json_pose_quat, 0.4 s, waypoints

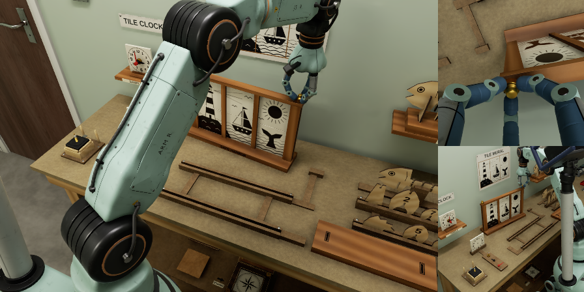R 532 -208 262, 0 1 -100, 75 67 0, 15, tips 0 -15 147, 14 8 146, -13 8 146. Base. Camera -248 -314 754, 68 31 -66, 40 -91 -1
{"arm": {"position": [0.532, -0.208, 0.262], "rotation": [0.002, -0.409, -0.912, -0.003], "gripper": 0.015, "thumb": [0.000, -0.015, 0.147], "index": [0.014, 0.008, 0.146], "middle": [-0.013, 0.008, 0.146]}, "base": [0.000, 0.000, 0.000]}

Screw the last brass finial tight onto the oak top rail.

{"arm": {"rotation": [0.000, -0.741, -0.671, -0.003], "gripper": 0.000, "thumb": [0.000, -0.006, 0.142], "index": [0.004, 0.003, 0.141], "middle": [-0.004, 0.002, 0.142]}}
